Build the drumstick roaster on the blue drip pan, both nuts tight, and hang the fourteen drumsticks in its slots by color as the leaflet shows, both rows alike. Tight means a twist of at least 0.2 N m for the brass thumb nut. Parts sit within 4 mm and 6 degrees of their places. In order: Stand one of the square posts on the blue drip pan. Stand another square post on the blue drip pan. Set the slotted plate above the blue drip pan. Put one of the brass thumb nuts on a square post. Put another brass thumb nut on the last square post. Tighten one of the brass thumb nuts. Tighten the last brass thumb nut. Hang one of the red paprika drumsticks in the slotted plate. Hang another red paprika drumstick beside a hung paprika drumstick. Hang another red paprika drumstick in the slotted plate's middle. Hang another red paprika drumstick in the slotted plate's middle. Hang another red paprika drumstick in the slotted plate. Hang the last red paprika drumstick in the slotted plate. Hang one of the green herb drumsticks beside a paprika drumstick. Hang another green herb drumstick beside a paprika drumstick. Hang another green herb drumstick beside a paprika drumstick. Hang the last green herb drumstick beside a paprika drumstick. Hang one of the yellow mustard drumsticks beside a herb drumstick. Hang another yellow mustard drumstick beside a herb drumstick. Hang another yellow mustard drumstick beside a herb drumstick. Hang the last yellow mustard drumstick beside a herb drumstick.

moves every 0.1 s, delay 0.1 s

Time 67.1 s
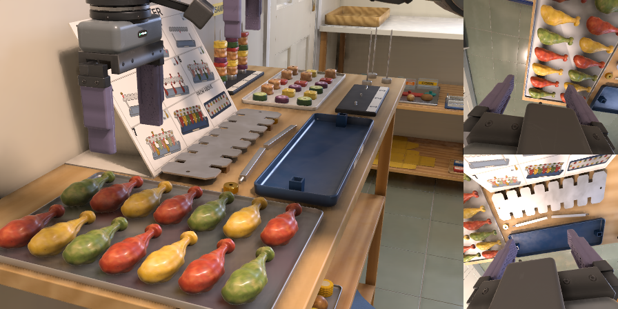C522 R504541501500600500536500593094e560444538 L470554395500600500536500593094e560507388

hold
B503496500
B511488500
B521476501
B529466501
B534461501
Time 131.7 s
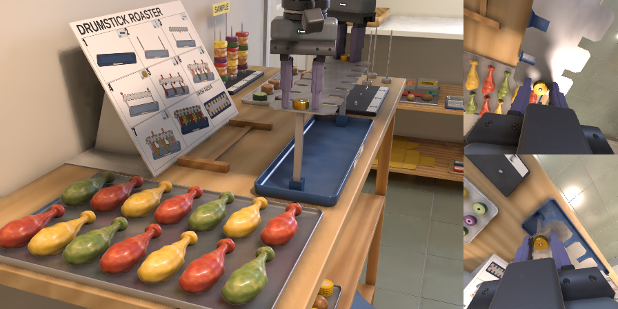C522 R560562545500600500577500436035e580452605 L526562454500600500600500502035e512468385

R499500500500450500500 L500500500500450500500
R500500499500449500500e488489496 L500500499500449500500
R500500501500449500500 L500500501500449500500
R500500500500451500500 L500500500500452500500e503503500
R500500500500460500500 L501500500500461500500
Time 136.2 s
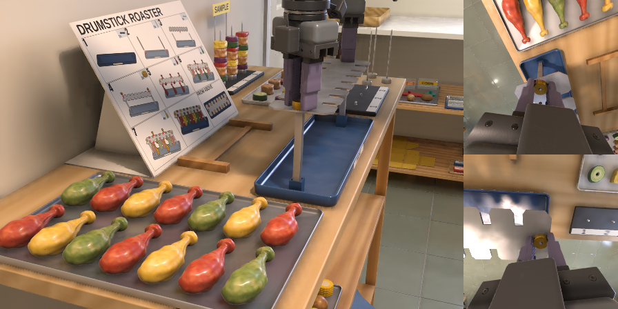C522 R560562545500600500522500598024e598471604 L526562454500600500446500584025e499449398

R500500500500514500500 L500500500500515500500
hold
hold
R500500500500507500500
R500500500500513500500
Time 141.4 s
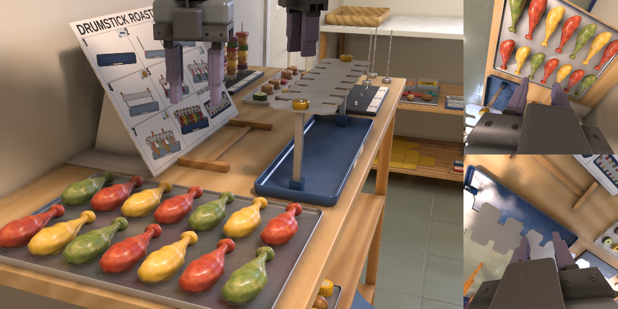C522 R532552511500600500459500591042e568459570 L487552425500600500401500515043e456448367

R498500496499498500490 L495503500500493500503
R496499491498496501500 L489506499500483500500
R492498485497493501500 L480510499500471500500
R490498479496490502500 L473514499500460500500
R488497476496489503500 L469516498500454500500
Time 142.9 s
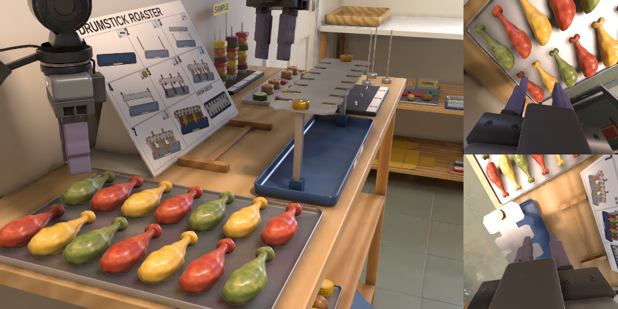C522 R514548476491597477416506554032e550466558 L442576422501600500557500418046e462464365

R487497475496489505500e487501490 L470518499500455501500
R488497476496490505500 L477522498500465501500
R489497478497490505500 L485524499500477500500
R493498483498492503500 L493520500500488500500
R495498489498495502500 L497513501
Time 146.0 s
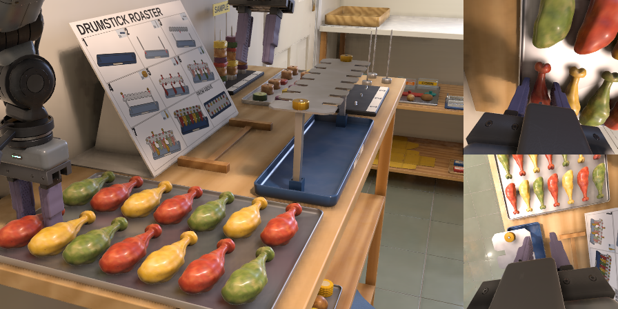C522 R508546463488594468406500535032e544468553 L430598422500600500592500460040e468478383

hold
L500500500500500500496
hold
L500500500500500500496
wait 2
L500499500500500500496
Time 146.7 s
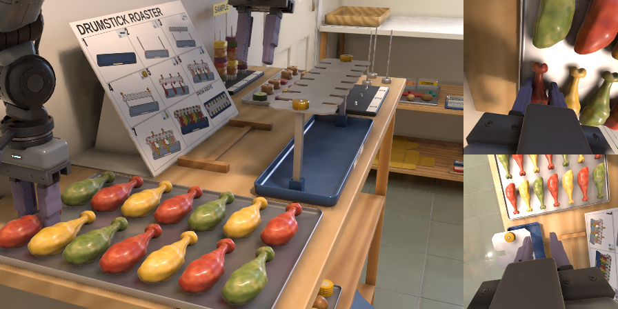C522 R508546463488594468406500535032e544468553 L430598422500600500592500460032e468478383

R500501498 L500494500
R499501496 L500488500
R497502492 L502480500502500499500
R496502489 L507475502504500498500
R495502487 L518476506511500495500
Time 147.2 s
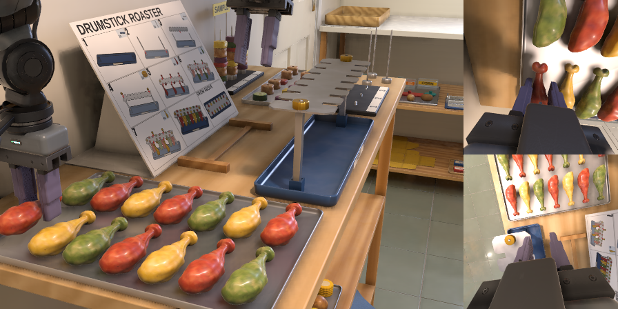C522 R507547460488594468406500535032e542469550 L432590422501600503592500460031e466474374

R495503487 L531479510518500492500e504489455
R496503487 L540482512524500491500e510493451
R496502487 L544483515528500490500
R496502489 L547483516529500489500
R496502489 L547482516530501488500
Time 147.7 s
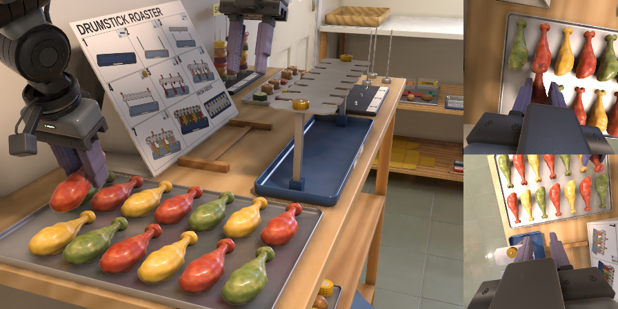C522 R504549452488594468406501535032e537471544 L456579430519584550592503461031e473471349

R496502491 L546481515530501488500
R497501493 L546481513530500489500
R498500494 L546480512529499489500
R498500494 L546479513529500489500
R497500494 L545479512530500489500
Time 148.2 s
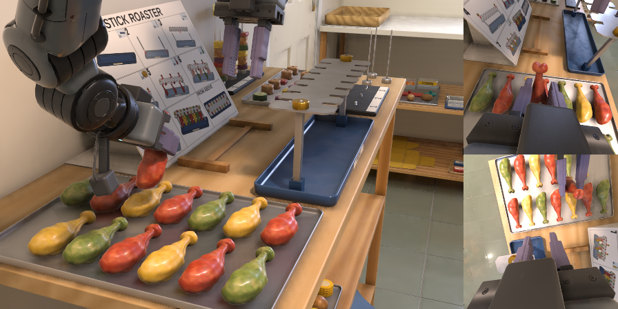C522 R503549448488594468406500535032e535472540 L479568437532545583592505462031e485476338

R497500495 L544480511529500489500
R498500495 L542481511527500490500
R498500494 L537483511524500491500
R498500494 L528488513517500494500
R498500495 L518494515509500497500
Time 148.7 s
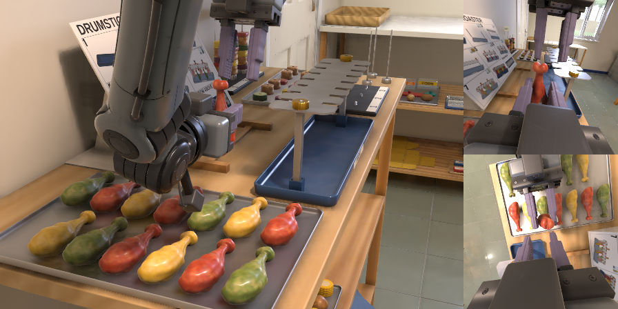C522 R501549445488594468406501535032e533473537 L499559444536498593593506464031e496488341

R498499497 L510497513504500498500
R499500498 L505499509
L502500504
R500500499
hold
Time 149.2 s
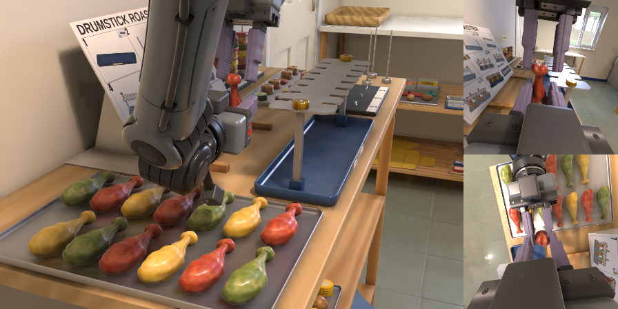C522 R501549444488594468406500535032e532473536 L502558448536494593593506465031e497490343

hold
R497500498500500500496
R495500497
R497500498
hold
R500500500500500500496
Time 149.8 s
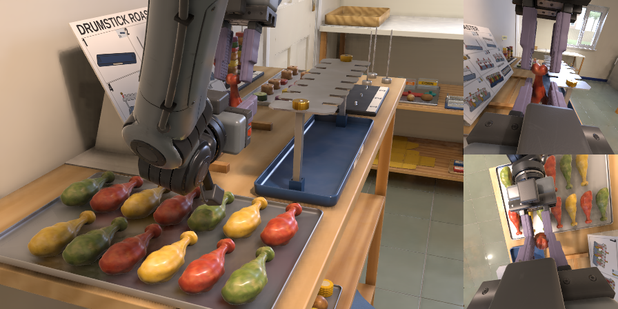C522 R500549443488594468406500535028e532473535 L502558448536494593593506465031e497490343

hold
R500500500500500500496
R500500500
R500500500500500500496
L500500500500500500496
hold
L500500500500500500515
hold
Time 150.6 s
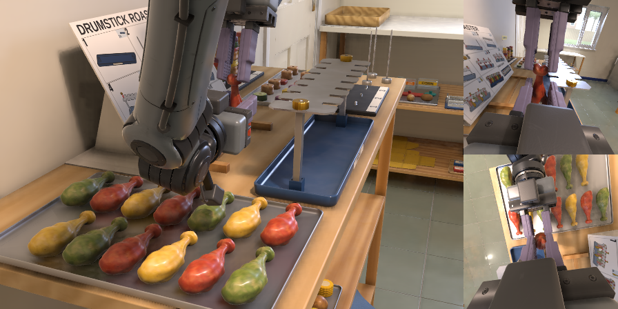C522 R500549443488594468406501535020e532473535 L502558448536494593593506465030e497490343

hold
hold
hold
hold
L500500499
R501500503 L498500495
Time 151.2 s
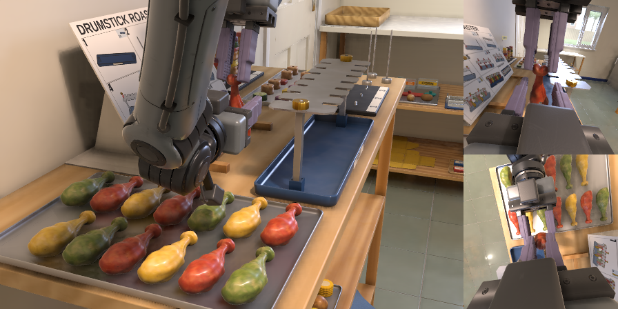C522 R500549443488594468406500535020e532473535 L502558447536494593593506465045e497490343

R503501509e503497509 L496501491
R507505520e511497518 L495503485498500501500
R512508531e520498526 L496504481495500502500
R516511540e528497534 L502508482488500504500
R518511548e535494538 L507513487481500507500
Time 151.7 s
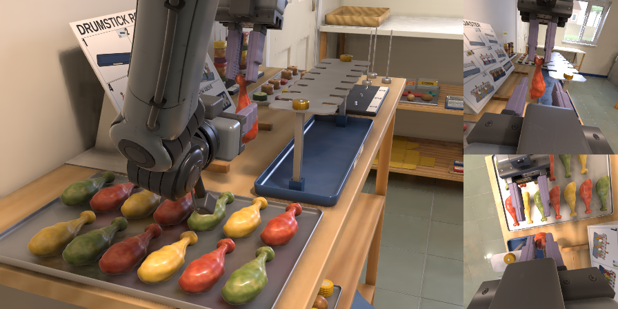C522 R505553459488594468406500535020e540471546 L502561439535509593593505464045e496485337

R520508553e540490540 L511515491476500509500e491476481
R522505555e543486539 L512516493474500510500
R521504554e544484535 L512516492473500510500
R521503554e545482531 L513516491473500510500
R521504555e546481527 L512515491473500510500
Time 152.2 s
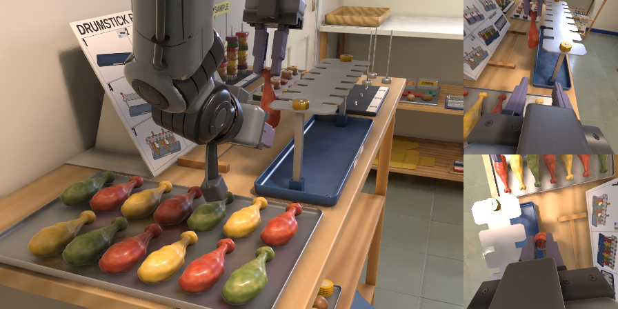C522 R516556487488594468406500535020e564464567 L508569435530554579592504462045e493474329

R521504555e546480523 L512515490473500510500
R521503555e544480518 L512515489473500510500
R521503555e542480514 L512515489472500511500
R521504555e539480510 L511514490473500511500
R521504554e535481507 L511513489473500510500
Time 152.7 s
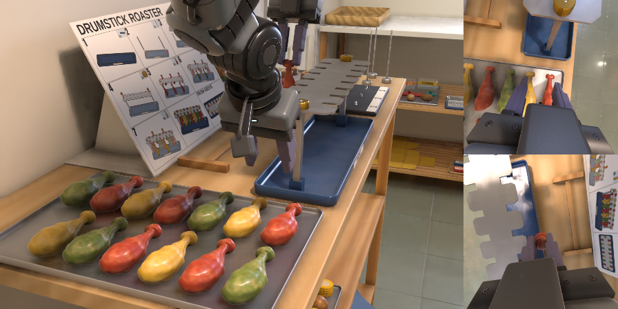C522 R528558518488594468406500535020e588452576 L515577429515590540592502460045e491478334

R521503550 L511513488473499510500
R521503545 L510514489475499510500
R521503533 L507517492481500508500
R520502520 L504520495487500505500
R514501509 L502518496493500502500
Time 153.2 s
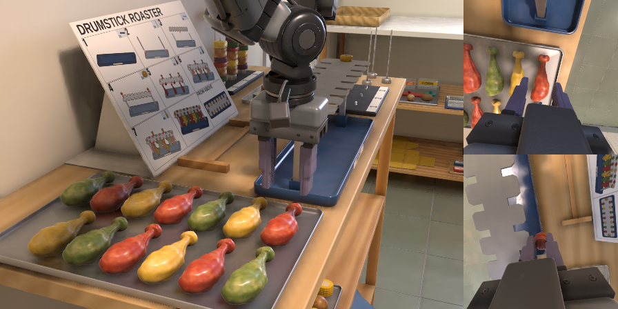C522 R539559539488594468406500535020e602446577 L519586424500600502592501461045e493492351

R509501504 L501514499
R504501501 L499508499499500500500
hold
hold
hold
hold
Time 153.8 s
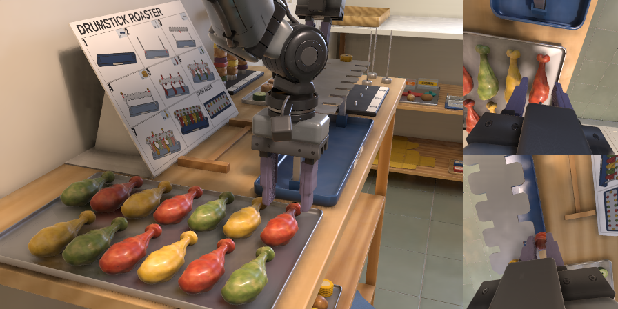C522 R542560540488594468406500535020e604445577 L519589423500600500592500461045e494494353

hold
L501500501
hold
L501500500
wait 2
R502499499 L500502501500500500496
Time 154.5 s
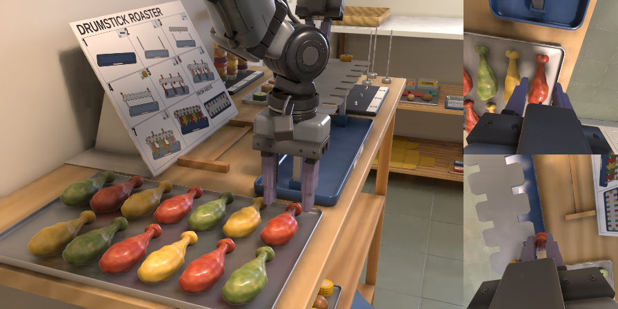C522 R542560540488594468406500535020e604445577 L520590424500600500592500461045e494494353

R503499499 L500504501
R506500498 L501507502
R509500496 L501509502
R511500496 L500511502
R511500496 L500511501
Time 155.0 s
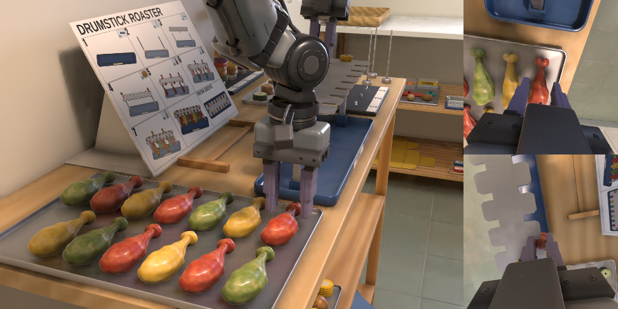C522 R546559538488594468406500535020e607444577 L520594424500600500592500461041e494495355

R511502497 L500510501
R508503498 L501509501
R504502500 L500507500
R501501500 L500505500
hold
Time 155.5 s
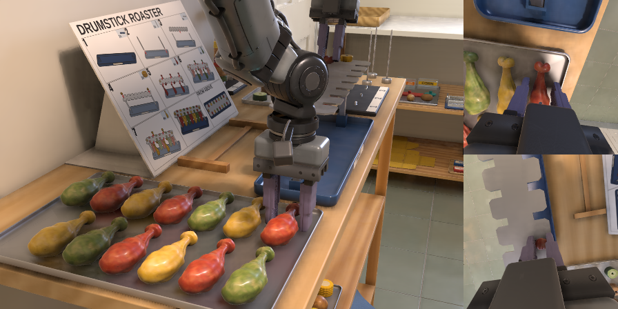C522 R549561537488594468406500535020e609444577 L520598424500600500592500461041e495496356

hold
hold
R500500501500500500512 L500500500500500500496
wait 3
L500500500500500500496
L500500500500500500496
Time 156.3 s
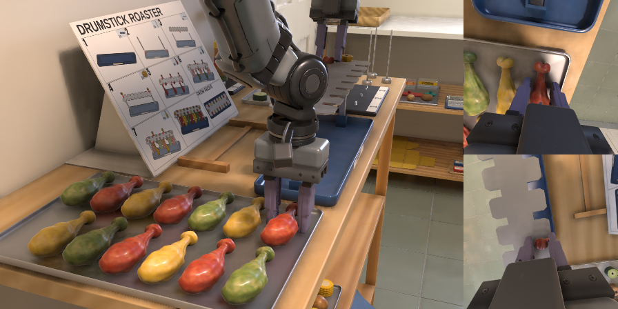C522 R549561537488594468406500535032e609444577 L520598425500600500592500461035e495496356

R500500499 L500500500500500500496
L500500500500500500496
hold
L500500500500500500496
R500497500 L500497500
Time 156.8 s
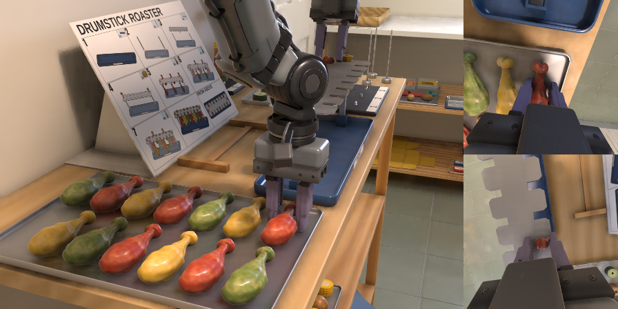C522 R549561537488594468406500535032e609444577 L520598424500600500592500461032e495496356

R500493500 L500492500
R499489496 L500486500
R498485490 L500479500501500500500e495494493
R496485478 L500476501505500498500
R492490464 L502478502511501495500
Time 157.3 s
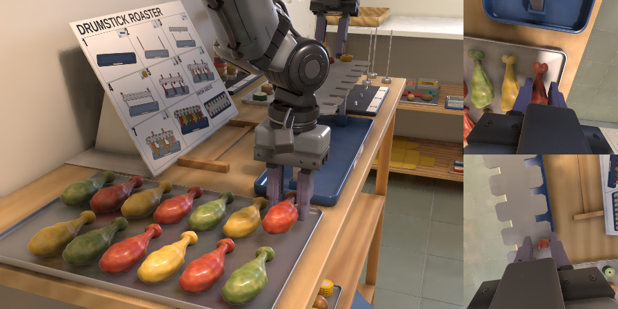C522 R548555534488594468407500536032e610442577 L520591425500600502592500461031e493493352

R490495452 L503481502517500493500
R488497447e472516502 L503483504523500491500
R488497446e465519500 L504484506526500490500
R488497446 L503484506527500490500
R489498446 L503484505527500491500
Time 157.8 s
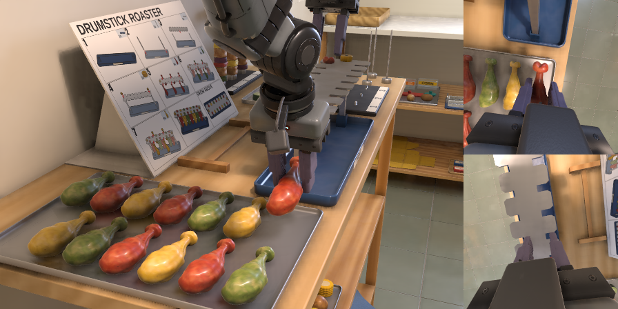C522 R542552506488594468406500535032e594452576 L522581427516591539592501461031e492479334

R488498446 L503483504527500491500
R488497446 L503482504527500490500
R488497446e448527479 L502482504527500490500
R489497446e446526473 L502482503526500490500
R488497446e447526466 L502481502526500490500
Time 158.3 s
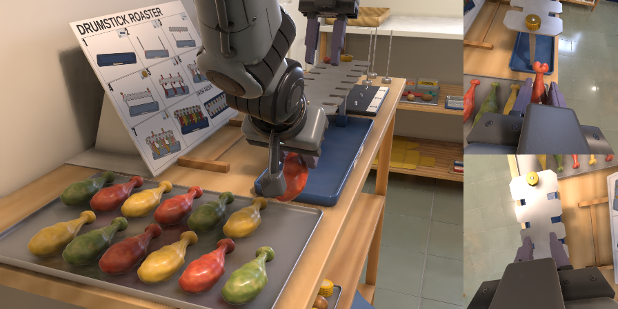C522 R535550473488594468407500535032e567468566 L524570430531552580592504462031e495474327

R489498446e449524460 L503481502526499490500
R488498446 L503481501526499490500
R489497448 L503481502525500491500
R489497452 L502483503522500492500
R489498459 L504487507516500493500
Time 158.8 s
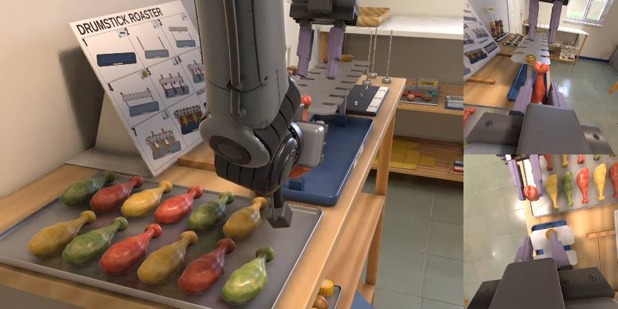C522 R529549444488594468407500536032e542479541 L525560431535504593593505465031e501482330

R491499467 L506493511509500496500
R493499477 L505497513505500499500
R495500487 L504499510
R497500494 L502499506
hold
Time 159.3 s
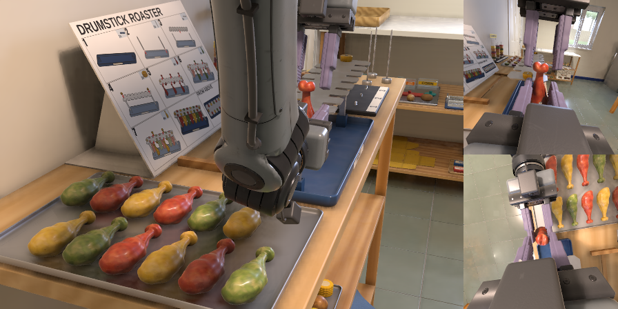C522 R526549432488594468407500536032e536482529 L527558436535494593593505465031e502486334

R500500499
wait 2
R500499501500500500496
R499499502
R499499501
R500499500500500500496
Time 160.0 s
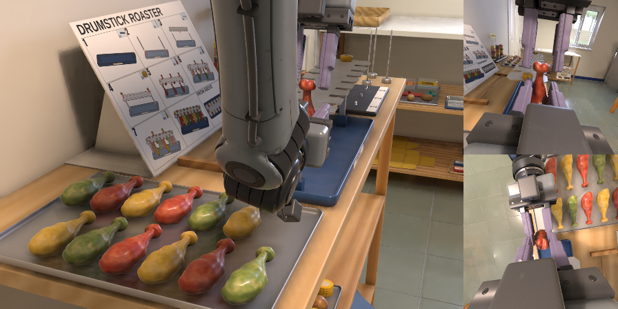C522 R525549432488594468407500536028e536482530 L527558436535494593593505465031e502486334

hold
R500500500500500500496
hold
R500500500500500500496 L500500500500500499496
hold
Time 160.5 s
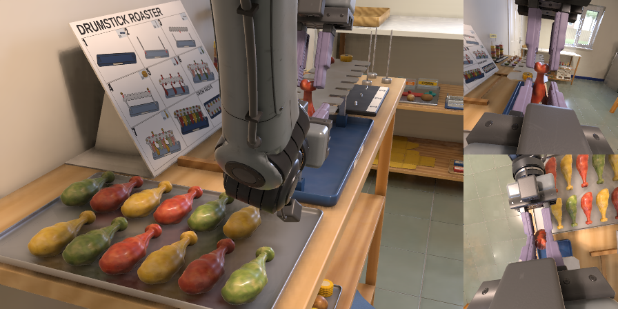C522 R525548432488594468407501536021e536482530 L527558436535494593594505465031e502486334

hold
L500500500500500500515
hold
hold
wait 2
R500500500
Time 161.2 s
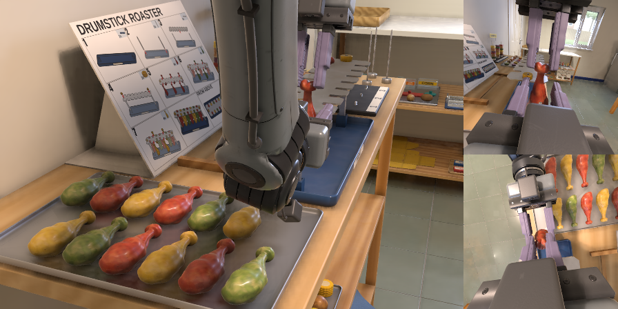C522 R525548432488594468407501536020e536482530 L527558436535494593594505465045e503486334

R501500502 L499500498
R502500506 L498501494
R508502510e505497510 L495502489499500501500
R518505513 L490502485498500501500
R529507516 L484505487494500502500
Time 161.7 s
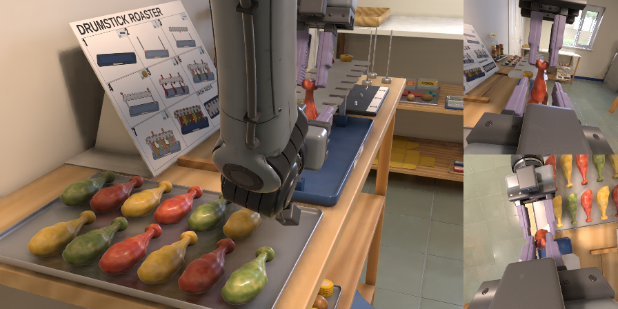C522 R529549436488594468407500535020e539481534 L525558431535496593594505465045e502484332

R539511519 L477509496488500505500
R538511526 L470512506482500507500
R532508536e537491541 L466514512478500508500
R526505545e542481548 L464515514476500509500
R522504551e551474549 L463515514475500509500
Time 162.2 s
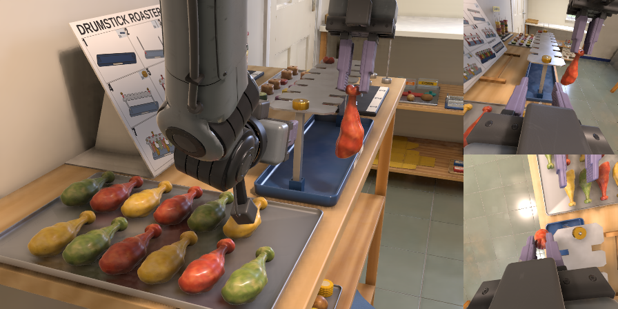C522 R547554451488594468407500535020e558479554 L510565433534528590593505464045e492476330

R521504553e557469545 L463514513476501509500
R520503553e559465539 L462514513476501509500e477493516
R519503553e560463531 L462514513475500510500e477497521
R520504553e559461523 L462514512475500510500e478500526
R520504553 L463513511476500509500e477503533
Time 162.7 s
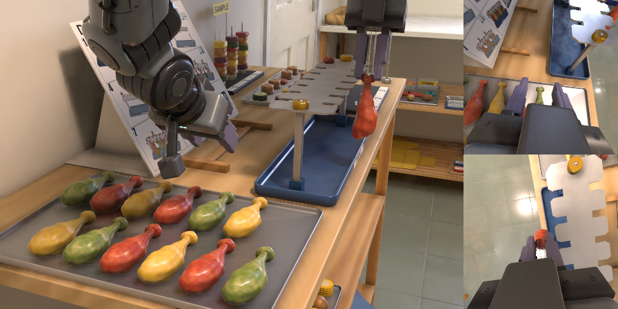C522 R558556480488594468407501536020e591460574 L489572441525571566592503461045e480473340

R520503553 L461512511475500509500
R520503553 L461512510475500510500
R520504553 L462512510475500510500
R519504551 L462512510476500509500
R516503548 L463512511477500509500
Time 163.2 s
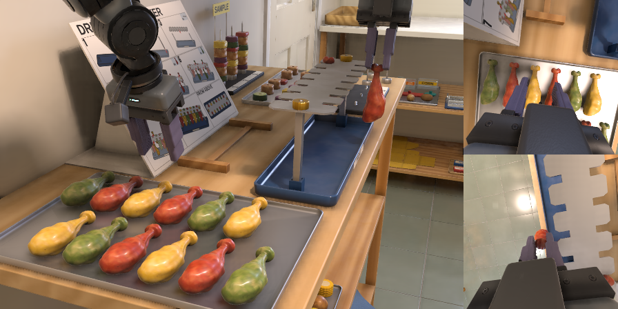C522 R570558513488594468406500535020e617441575 L465580447508597522592501460045e469476367

R509503541 L471514508480500507500
R501502532 L481518505486499505500
R496501521 L489519501492499503500
R495501512 L497515500
R497501505 L500510500
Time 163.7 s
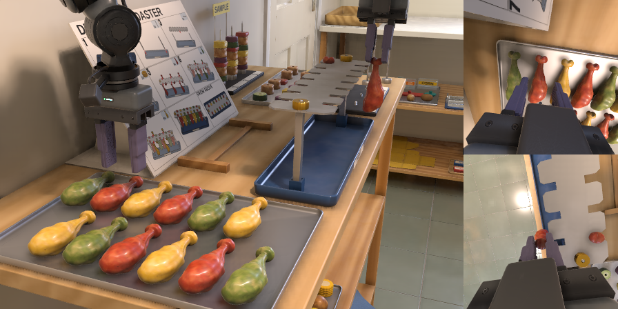C522 R571559528488594468406500535020e622436574 L455588449500600500592500461045e468479388

R499501501
hold
hold
hold
R499499501 L500502500500500500496
R497499501 L500505500
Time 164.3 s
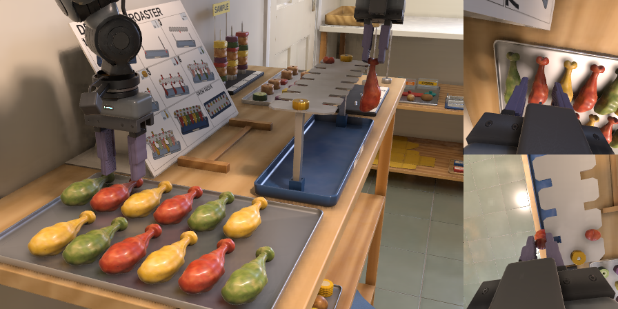C522 R571560529488594468407500535020e622436574 L456589449500600500592500461045e469479389

R494500502 L501508500
R491500503 L501510500500501500500
R488500504 L500510500
R488501505 L499510500
R490502504 L499511500
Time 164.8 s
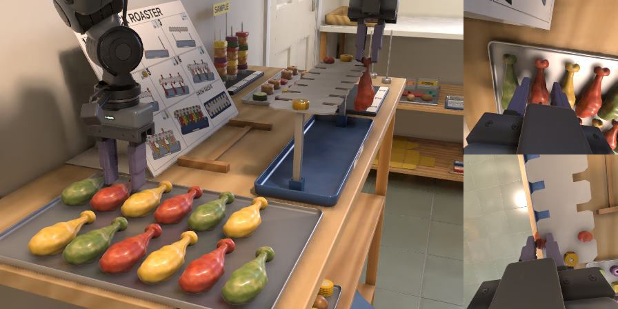C522 R566560531488594468407500535020e619438575 L456594449500600500592500460041e471481391

R493502503 L500510500
R496502502 L500507500
R498501501 L500504500
L501502500
hold
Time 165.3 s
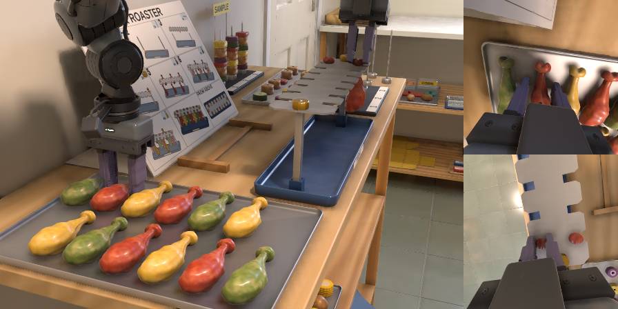C522 R563561532488594468407500535020e617439575 L455598449500600500592500460041e472483393

R500500500
hold
R500500500500500500512 L500500500500500500496
hold
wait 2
L500500500500500500496
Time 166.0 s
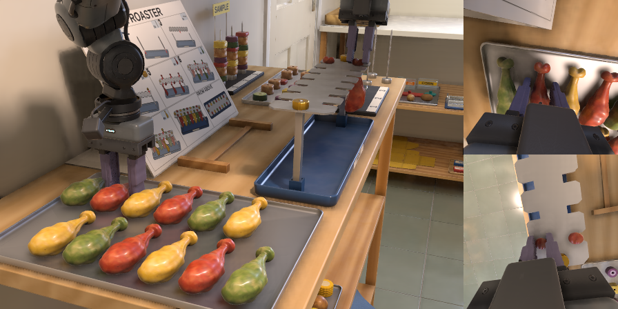C522 R563561532488594468407500535027e617439575 L456598449500600500592500460037e472483393

hold
L500500500500500500496
hold
L500499500
R500496500 L500495500
R499491499 L499489500500500500496
